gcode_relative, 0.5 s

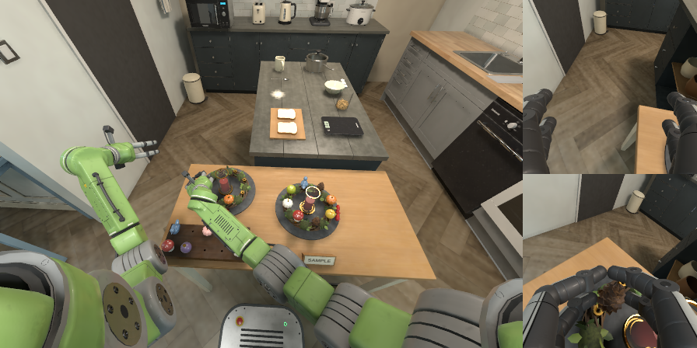R 599 302 944, 75 39 -54, 61 -72 33, 0, tips 18 -10 144, 18 5 142, -18 23 146, -18 -23 147. L 630 521 1089, 80 15 -58, 18 -98 0, 126, tips 18 74 147, 18 -74 147, -18 -74 147, -18 74 147. Base. Head 3 50. Camera 110 7 1600, 63 3 -77, 5 -100 0

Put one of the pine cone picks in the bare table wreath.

T1 G91 G1 X-0.5 Y0.4 Z-3.6
